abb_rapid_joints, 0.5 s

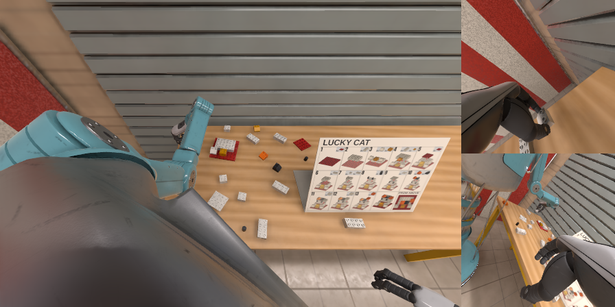R joints 3 50 -11 114 88 -70 -59, 343 -230 151, 3 17 -98, 17 97 17, 60, tips 15 10 125, 21 84 126, 4 85 125. L joints 23 14 33 80 -37 -108 94, 318 568 79, 0 0 -100, 76 -64 0, 15, tips 14 -26 124, 15 -68 126, 6 -45 63. Torso joints 371. Base. Head 45 52. Camera 100 53 660, 43 43 -79, 71 -71 0
T_ROB_R: MoveAbsJ [3.5,50.1,-11.2,114.5,88.1,-69.6,-59.4], vmax, fine, tool0;
T_ROB_R: g_MoveTo 59.6;
T_ROB_R: Set_thumb [15.1,9.6,124.6];
T_ROB_R: Set_index [21.2,83.6,125.6];
T_ROB_R: Set_middle [4.1,84.7,125.4];
T_ROB_L: MoveAbsJ [22.9,13.7,33.4,79.5,-36.9,-108.3,94.0], vmax, fine, tool0;
T_ROB_L: g_MoveTo 15.0;
T_ROB_L: Set_thumb [13.5,-26.4,124.4];
T_ROB_L: Set_index [14.5,-68.0,125.6];
T_ROB_L: Set_middle [6.5,-44.8,62.9];
Set_torso [371.1];
Set_base [0.0,0.0,0.0];
Set_head [45.0,52.1];

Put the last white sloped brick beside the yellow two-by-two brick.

T_ROB_R: MoveAbsJ [3.3,50.2,-10.8,114.0,88.7,-69.7,-60.1], vmax, fine, tool0;
T_ROB_R: Set_thumb [14.7,9.4,124.6];
T_ROB_R: Set_index [21.1,83.8,125.7];
T_ROB_R: Set_middle [4.1,84.8,125.4];
T_ROB_L: MoveAbsJ [22.6,13.4,33.1,80.4,-37.3,-108.6,94.0], vmax, fine, tool0;
T_ROB_L: g_MoveTo 0.3;
T_ROB_L: Set_thumb [15.5,-37.4,122.4];
T_ROB_L: Set_index [15.8,-58.3,122.7];
T_ROB_L: Set_middle [6.5,-44.9,62.9];
Set_base [1.7,-7.9,-2.0];
